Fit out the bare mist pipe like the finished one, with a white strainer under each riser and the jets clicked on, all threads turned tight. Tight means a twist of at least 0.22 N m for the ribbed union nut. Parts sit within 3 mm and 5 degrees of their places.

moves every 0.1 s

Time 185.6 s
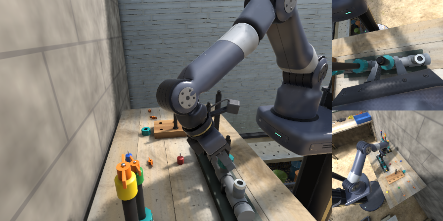C523 R536581348554583516529500404038e564486380

hold
hold
hold
R501499501499512500500
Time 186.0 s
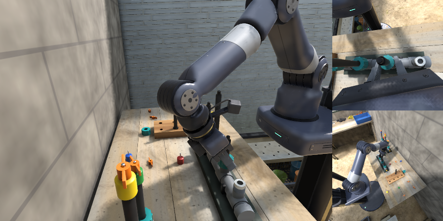C523 R536581348554583516529500404037e564487379

R501498500499522500500
R501498500499518500500
hold
R502498501500503499500
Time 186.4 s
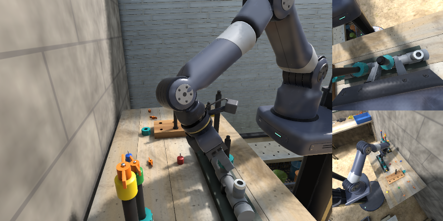C523 R536581348555583506510500401037e564485383

hold
hold
R502498501500508499500
R502498501500513499500
